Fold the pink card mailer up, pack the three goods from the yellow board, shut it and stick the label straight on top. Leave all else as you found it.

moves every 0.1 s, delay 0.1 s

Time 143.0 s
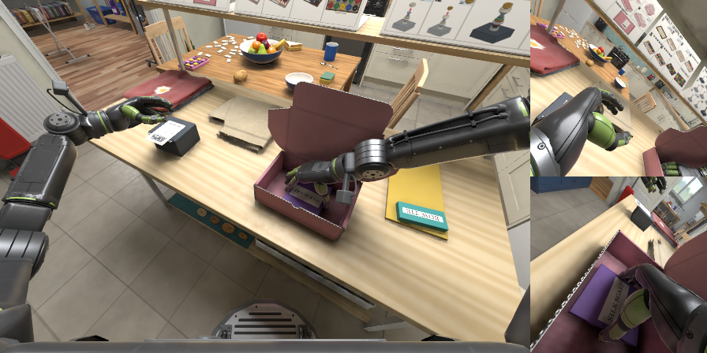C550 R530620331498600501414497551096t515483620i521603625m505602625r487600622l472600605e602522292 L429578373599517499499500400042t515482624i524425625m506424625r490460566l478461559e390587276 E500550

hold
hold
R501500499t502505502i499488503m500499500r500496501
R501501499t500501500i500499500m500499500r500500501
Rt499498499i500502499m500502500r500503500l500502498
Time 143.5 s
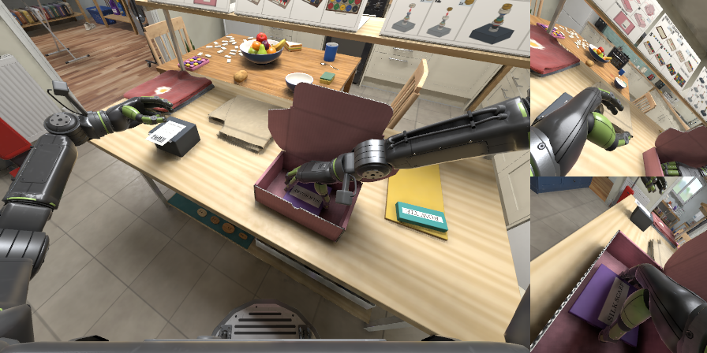C550 R530620331498600501414498551096t517481620i521603625m505601625r487600622l472600605e603522292 L429578373599517499499500400042t515482624i524425625m506424625r490460566l478461559e390587276 E500550

Rt498497498i500505498m500505500r500505500l500505497
Rt500493495i500513493m500512495r500511495l500511493
R500497499t501492494i500516491m500514493l500511493
R501487499t499497497i500514492r500509495l500508494e498489496
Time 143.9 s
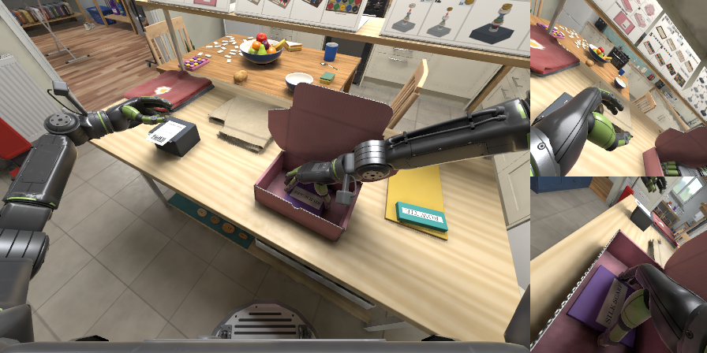C550 R530620331498600501414497551096t516475616i521609623m505610623r487609620l472608600e602522292 L429578373599517499499500400042t515482624i524425625m506424625r490460566l478461559e390587276 E500550

R500474499t499504502r500507496l500504497e505487489
R500459498t501504503i500500499m499501499l500502498e515490481
R502449496l500501499e520492476
R510453489t500501500e525495471
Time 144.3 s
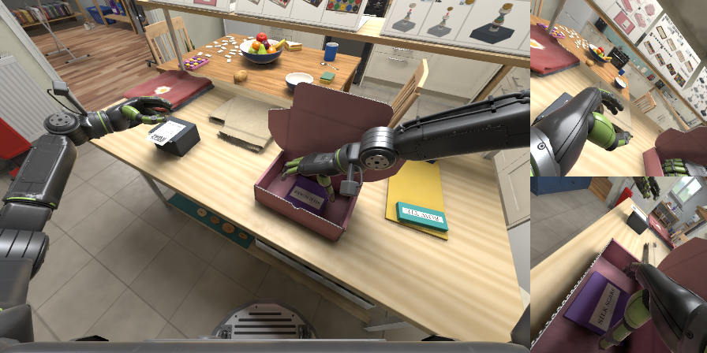C550 R530607331498600502414497551096t516476617i521618617m504617618r487617615l472614595e608517285 L429578373599517499499500400042t515482624i524425625m506424625r490460566l478461559e390587276 E500550

R520464481e529501466
R534478473e536511457
R546488467499501499500e542524446
R552496464499502499500
